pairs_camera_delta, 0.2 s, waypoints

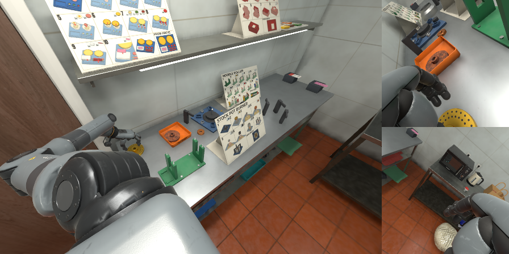R 567 190 62, 0 73 68, 81 -40 43, 96, tips 17 -13 122, 29 106 123, 6 107 125, -18 107 121. L -345 111 858, -1 73 68, -80 40 -45, 55, tips 17 -11 124, 27 -83 125, 6 -83 124, -13 -40 67. Base. Head 54 43. Camera 768, 0 -73 -68

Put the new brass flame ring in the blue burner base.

R: thumb thumb_x=+0 thumb_y=+0 thumb_z=+0 | L: position x=+0 y=-1 z=+4 rotation rx=+0.0 ry=-1.6 rz=-1.5 grip=-3 thumb thumb_x=+0 thumb_y=-5 thumb_z=+0 index index_x=+0 index_y=+3 index_z=+0 middle middle_x=+0 middle_y=+2 middle_z=+0 ring ring_x=+0 ring_y=+0 ring_z=+0 | base forward=+0 left=+0 turn_left=+0.0
